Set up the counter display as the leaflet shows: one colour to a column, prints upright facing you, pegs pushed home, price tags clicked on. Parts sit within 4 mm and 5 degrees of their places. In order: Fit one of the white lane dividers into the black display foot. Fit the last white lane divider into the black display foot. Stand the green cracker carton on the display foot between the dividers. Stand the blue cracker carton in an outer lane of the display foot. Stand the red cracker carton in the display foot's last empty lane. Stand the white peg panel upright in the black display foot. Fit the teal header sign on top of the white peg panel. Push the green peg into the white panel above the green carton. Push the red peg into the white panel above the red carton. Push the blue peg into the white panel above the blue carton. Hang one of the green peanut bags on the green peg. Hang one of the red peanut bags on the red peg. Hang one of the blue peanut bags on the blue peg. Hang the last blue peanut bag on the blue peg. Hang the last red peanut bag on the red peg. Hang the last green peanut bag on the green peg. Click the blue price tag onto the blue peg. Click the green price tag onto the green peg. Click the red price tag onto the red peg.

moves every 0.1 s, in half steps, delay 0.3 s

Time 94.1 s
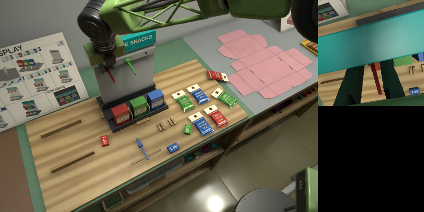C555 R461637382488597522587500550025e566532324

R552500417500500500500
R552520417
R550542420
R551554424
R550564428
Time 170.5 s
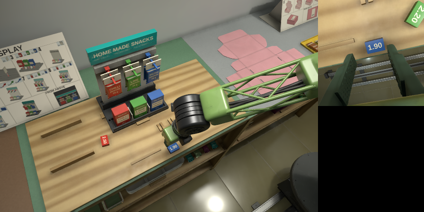C555 R524683335494599510587500550052e631569333

hold
R502502500500500498500
hold
hold
R496516509
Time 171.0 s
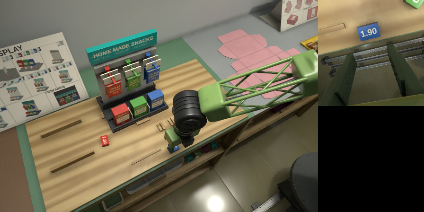C555 R527684332500600500587500550052e630570334

R493532516
R491546518
R493546516
R492548514
R494542509
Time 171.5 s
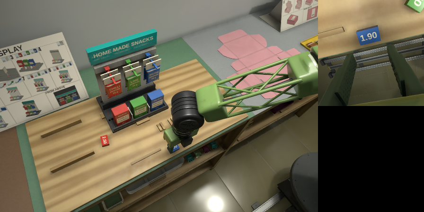C555 R526689334500600500587500550052e628574336

R497526507
R499516504
R498508502
hold
R500500500
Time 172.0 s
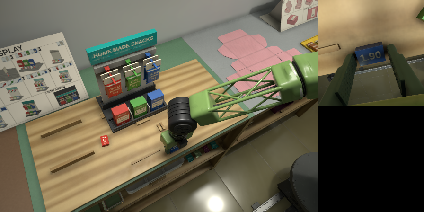C555 R524700337500600500587500550052e625579337

hold
R500500500500500500478
hold
hold
hold
hold
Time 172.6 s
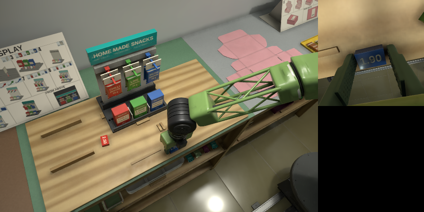C555 R524700337500600500587500550042e624580337

hold
R500496500
R500478502
R497458507505500503500
R492454522516500507500
R486460535525500514500
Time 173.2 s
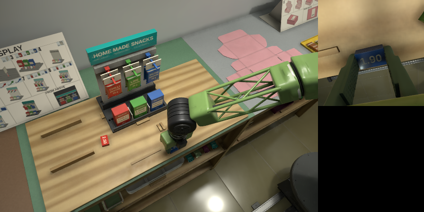C555 R524699337500600500587500550041e625579337

R483462542530500517500
R484460544532500519500
R482462544532500519500
R482460544532500519500
R482460544534500518500
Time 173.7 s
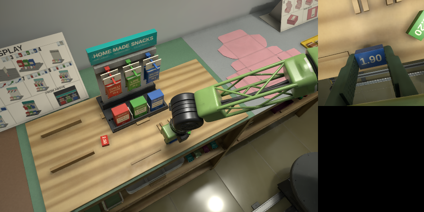C555 R521687346488597521587500550041e630570335

R484460544534500518500
R484458544532500519500
R482458544532500519500
R483458542532500519500
R483458542532500519500
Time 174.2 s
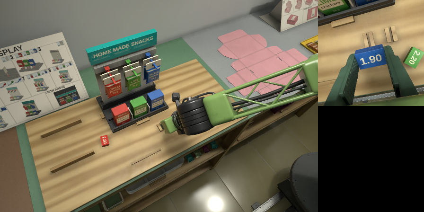C555 R516677357474585546587500550041e633565332

R483456542534500518500
R483458542534500518500
R485456539532500519500
R485454539532500519500
R485456539532500519500
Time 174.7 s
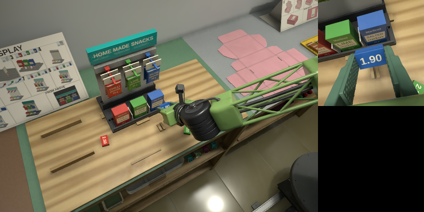C555 R512665369461563568587500550041e634564331

R485456539532500519500
R486456537532500517500
R487460531529500515500
R492470522521500512500
R495480515514500508500
